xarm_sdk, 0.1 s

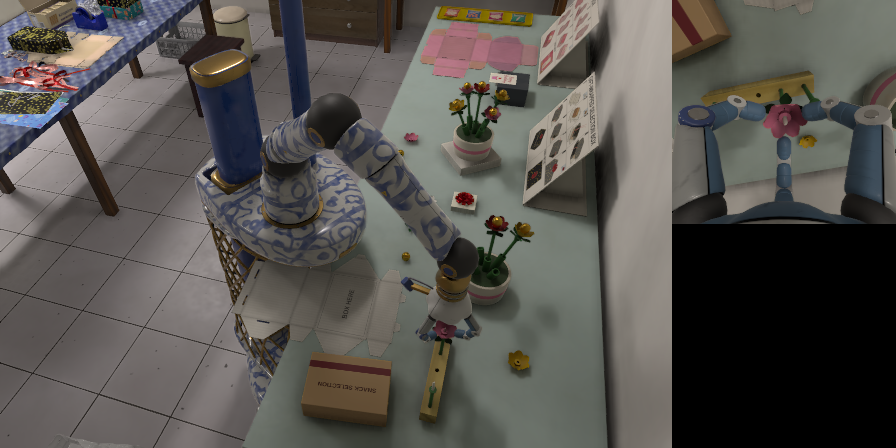R 547 22 131, -4 5 -100, 18 98 4, 45, tips 0 -31 133, 26 15 133, -26 15 133. Base. Camera 887 -537 1085, -55 45 -70, 67 74 -5
arm.set_servo_cartesian([546.5, 22.0, 130.8, 177.4, -2.7, 169.5])
arm.set_gripper_position(267)
arm.move_thumb(0.0, -30.7, 132.6)
arm.move_index(26.2, 14.7, 132.7)
arm.move_middle(-26.2, 15.2, 133.0)
base.move(0.0, 0.0, 0.0)

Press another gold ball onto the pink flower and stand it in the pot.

arm.set_servo_cartesian([546.6, 22.1, 132.6, 177.4, -2.7, 169.5])
arm.set_gripper_position(280)
arm.move_thumb(0.0, -31.6, 132.6)
arm.move_index(27.2, 15.6, 132.7)
arm.move_middle(-27.6, 16.2, 132.9)
